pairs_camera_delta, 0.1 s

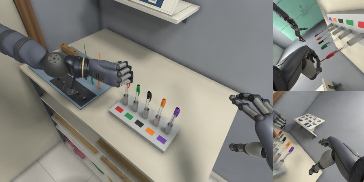R 232 75 385, -10 -7 99, 1 -100 -7, 96, tips 15 -12 123, 21 106 124, 4 106 125, -13 107 122, -28 104 102. L -21 -72 547, 70 -37 61, -68 -60 41, 0, tips 17 -39 106, 19 -52 108, 6 -44 68, -10 -42 61, -21 -40 55. Base. Camera 553, 8 -68 -72

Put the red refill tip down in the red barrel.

R: position x=+0 y=+0 z=+0 rotation rx=+0.1 ry=+0.0 rz=+0.0 thumb thumb_x=+0 thumb_y=+0 thumb_z=+0 index index_x=+0 index_y=+0 index_z=+0 middle middle_x=+0 middle_y=+0 middle_z=+0 ring ring_x=+0 ring_y=+0 ring_z=+0 little little_x=+0 little_y=+0 little_z=+0 | L: position x=-1 y=+7 z=+8 thumb thumb_x=+1 thumb_y=-2 thumb_z=-1 index index_x=+0 index_y=+3 index_z=-2 middle middle_x=+0 middle_y=+0 middle_z=+0 ring ring_x=+0 ring_y=+0 ring_z=+0 little little_x=+0 little_y=+0 little_z=+0 | base forward=+0 left=+0 turn_left=+0.0
